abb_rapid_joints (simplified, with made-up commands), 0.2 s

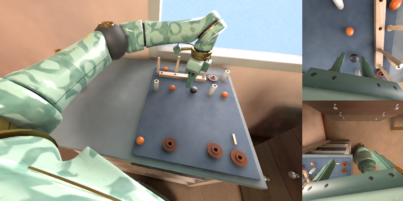R joints 153 73 -113 116 -117 136 -130, 390 -362 257, 0 0 -100, -84 -54 0, 110. L joints 100 16 -86 70 -129 112 104, 592 81 75, -1 0 -100, 100 -5 -1, 46. Torso joints 247. Base. Head 30 52. Camera 171 37 434, 53 31 -79, 50 -87 0
T_ROB_R: MoveAbsJ [153.0,73.0,-113.0,116.2,-116.6,136.5,-130.2], v10, fine, tool0;
T_ROB_R: g_MoveTo 110.0;
T_ROB_L: MoveAbsJ [99.5,15.8,-86.3,70.2,-129.5,112.5,104.3], v10, fine, tool0;
T_ROB_L: g_MoveTo 46.1;
Set_torso [247.0];
Set_base [0.0,0.0,0.0];
Set_head [30.0,51.9];

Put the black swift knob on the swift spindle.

T_ROB_R: MoveAbsJ [153.0,72.9,-112.9,116.2,-116.4,136.4,-130.0], v10, fine, tool0;
T_ROB_L: MoveAbsJ [98.1,11.7,-86.3,65.2,-130.2,110.3,105.0], v150, fine, tool0;
Set_base [-0.1,0.0,0.0];
